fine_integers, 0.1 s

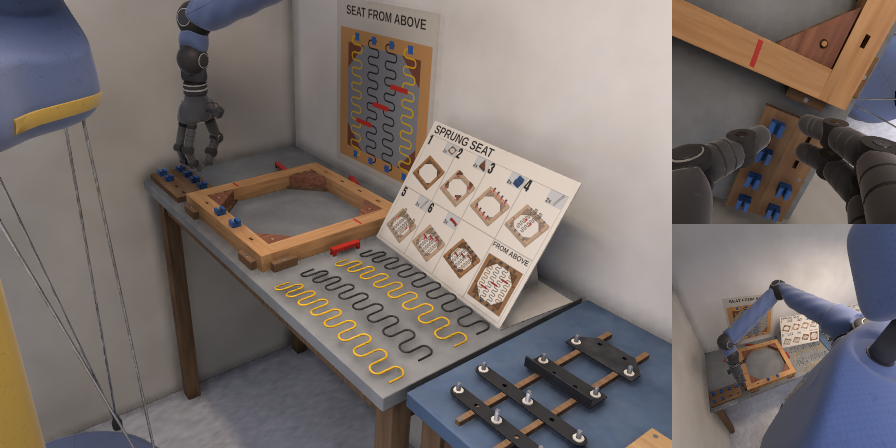R 574 22 103, -1 0 -100, -100 4 1, 26, tips 0 -25 177, 15 23 178, -15 23 178. Base. Camera -540 -1128 696, 75 49 -45, 55 -84 0
57351,2241,10291,21719,-22599,-140,2566,0,-2494,17664,1517,2312,17798,-1517,2331,17797,0,0,0

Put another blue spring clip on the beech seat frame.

58340,3265,7695,22061,-22462,-6,2574,0,-2530,17683,1517,2291,17794,-1517,2348,17824,6,12,6
